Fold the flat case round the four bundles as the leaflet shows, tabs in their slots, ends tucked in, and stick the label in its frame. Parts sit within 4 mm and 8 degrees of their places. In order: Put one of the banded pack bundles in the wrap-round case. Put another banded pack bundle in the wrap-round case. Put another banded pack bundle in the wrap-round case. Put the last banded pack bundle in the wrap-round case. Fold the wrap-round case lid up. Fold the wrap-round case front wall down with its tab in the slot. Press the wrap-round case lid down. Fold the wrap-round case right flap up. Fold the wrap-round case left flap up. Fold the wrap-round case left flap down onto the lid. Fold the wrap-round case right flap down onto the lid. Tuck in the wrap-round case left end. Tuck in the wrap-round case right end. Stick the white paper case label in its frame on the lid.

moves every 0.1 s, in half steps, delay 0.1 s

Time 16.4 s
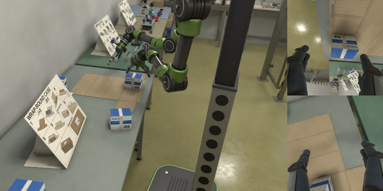C529 R458691718456588516535500594126t500425646i512574647m488574647e556640672 L505690659507588547401500515126t500575646i512426646m488426647e550650547

L555502376
L554502373
L555502376
L553502375
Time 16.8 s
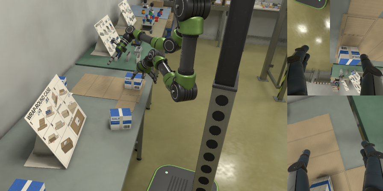C529 R457691719456588516535500594126t500425646i512574647m488574647e556640672 L513690641507588547401500515126t500575646i512426646m488426647e556650531

L553502375
L553502375
L555500376
L554500377
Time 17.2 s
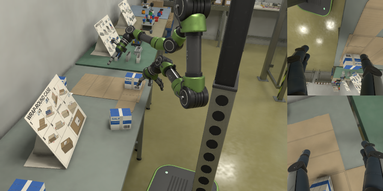C529 R457691718456588516535500594126t500425646i512574647m488574647e556640672 L523691617507588547401500515126t500575646i512426646m488426647e564641503

L545500400
L528500438
hold
hold
